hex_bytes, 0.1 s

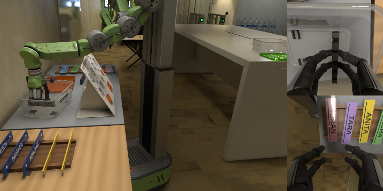R -306 380 1836, 0 100 0, -98 0 -19, 51, tips 18 -34 146, 18 34 146, -18 34 146, -18 -33 146. L -501 492 976, 1 100 2, -8 2 -100, 7, tips 18 12 145, 18 -11 146, -18 -11 146, -18 12 146. Base. Camera 1410, 1 41 91, 100 -3 0

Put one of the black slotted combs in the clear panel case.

80080080080080080097D8008008008008008008008008008008008007FE802863800800800FFF80080B80C80080C7FE800800800800800800800800800
